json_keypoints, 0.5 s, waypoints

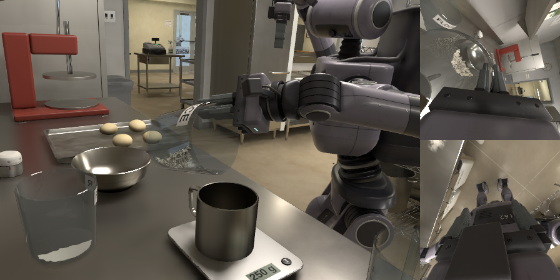R 279 6 1264, 0 0 -100, 0 -100 0, 94. L 391 553 1147, 94 -26 -23, 4 -58 81, 9. Camera 253 1143 1281, 20 -93 -31, -97 -22 5
{"right": {"points": [279.2, 6.0, 1384.3, 279.2, 63.0, 1264.4, 279.2, -51.0, 1264.3]}, "left": {"points": [278.3, 583.8, 1175.2, 391.4, 544.1, 1159.1, 390.2, 561.0, 1135.4]}}

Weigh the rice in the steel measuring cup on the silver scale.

{"right": {"points": [279.1, 5.8, 1384.3, 279.1, 62.9, 1264.4, 279.1, -51.1, 1264.3]}, "left": {"points": [258.9, 597.7, 1157.2, 373.1, 559.7, 1158.9, 375.0, 569.9, 1141.8]}}
